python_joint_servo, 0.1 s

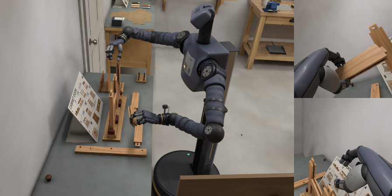R joints 51 63 -35 116 87 -46 24, 538 -173 442, 17 59 -79, 84 33 43, 42, tips 15 18 124, 23 75 126, 6 75 125, -10 40 66, -21 39 59. L joints 33 62 -85 126 -62 -69 120, 485 195 235, 82 -17 -54, -56 -6 -83, 31, tips 14 -24 124, 23 -70 125, 5 -70 125, -10 -43 56, -22 -42 51. Torso joints 790. Base. Camera 759 1440 1268, -22 -80 -56, -97 23 5
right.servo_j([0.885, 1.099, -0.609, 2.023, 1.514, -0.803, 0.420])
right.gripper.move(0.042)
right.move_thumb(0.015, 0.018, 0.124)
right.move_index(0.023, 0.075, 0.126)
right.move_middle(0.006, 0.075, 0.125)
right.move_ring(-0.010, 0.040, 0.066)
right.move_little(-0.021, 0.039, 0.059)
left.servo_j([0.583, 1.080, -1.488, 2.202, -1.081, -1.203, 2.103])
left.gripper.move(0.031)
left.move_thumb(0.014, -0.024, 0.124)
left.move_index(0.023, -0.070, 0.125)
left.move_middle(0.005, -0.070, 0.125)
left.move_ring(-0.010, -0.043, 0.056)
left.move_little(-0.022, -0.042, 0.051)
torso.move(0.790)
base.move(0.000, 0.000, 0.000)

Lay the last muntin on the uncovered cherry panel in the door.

right.servo_j([0.967, 1.028, -0.662, 2.052, 1.383, -0.877, 0.507])
right.move_thumb(0.015, 0.018, 0.125)
right.move_middle(0.006, 0.075, 0.126)
left.servo_j([0.546, 0.873, -1.487, 2.170, -1.273, -1.434, 1.935])
left.gripper.move(0.017)
left.move_thumb(0.019, -0.065, 0.106)
left.move_index(0.021, -0.048, 0.117)
left.move_middle(0.005, -0.047, 0.115)
left.move_ring(-0.010, -0.044, 0.056)
